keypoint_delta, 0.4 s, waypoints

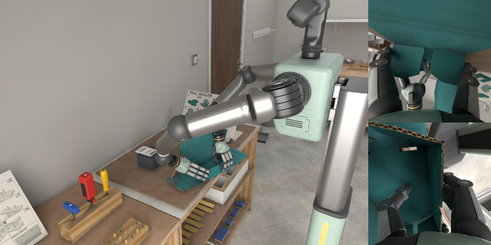R 186 794 1207, 15 97 -18, 60 -23 -76, 49, tips 0 -48 145, 23 18 147, 0 18 147, -23 18 147. L 35 791 1174, 66 61 44, -61 10 79, 126, tips 0 80 143, 23 -81 144, 0 -99 133, -23 -96 133. Base. Camera 1654, -1 40 92, 100 3 0

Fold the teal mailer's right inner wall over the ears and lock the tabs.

R499509502501502499509494490t500494501i500500500m500500500r500500500 L499500500501500499500499498t500496502i500509504m500498498r500499500
